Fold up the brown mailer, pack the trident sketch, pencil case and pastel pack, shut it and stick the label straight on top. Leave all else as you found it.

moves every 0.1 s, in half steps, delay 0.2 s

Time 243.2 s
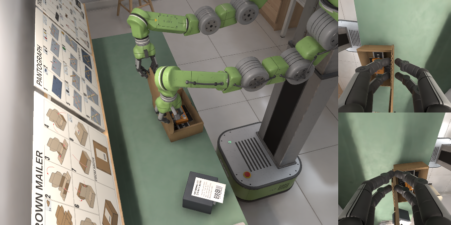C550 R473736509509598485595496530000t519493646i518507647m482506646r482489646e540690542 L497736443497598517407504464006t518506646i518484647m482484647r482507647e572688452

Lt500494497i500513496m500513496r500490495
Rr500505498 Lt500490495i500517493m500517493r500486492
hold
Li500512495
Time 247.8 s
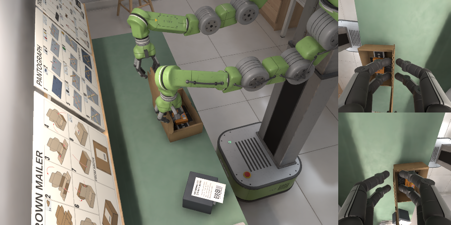C550 R474736509509598485595496530020t519482647i518518647m482517647r482483647e540691542 L497736443497598517407504464017t518515646i518482646m482482646r482514646e572688452

hold
Lm500501500
R505498497502498501500 L507498498t500501500
R508498488500496503500 L513498490500498503500
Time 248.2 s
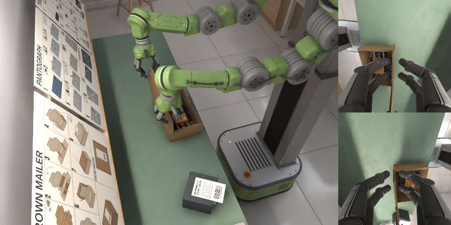C550 R473736509509598485595496530019t519483647i518517647m482517647r482483647e540691542 L497736443497598517407504464018t518517646i518482646m482483647r482517646e572688452

R511496481500494503500 L519500487499496504500
R512496476497494503500 L520500486
R510498482 L516498490499498502500
R506500492499498502500 L510498495
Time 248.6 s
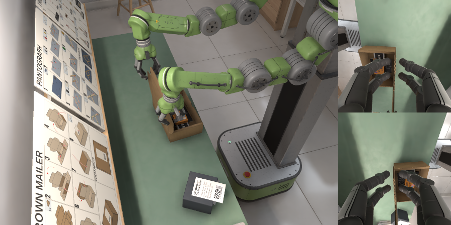C550 R475736505508599485594498534019t519483647i518517647m482517647r482483647e541691540 L500736441495598517407502462019t518517646i518482646m482483646r482517646e576690452

hold
hold
hold
hold
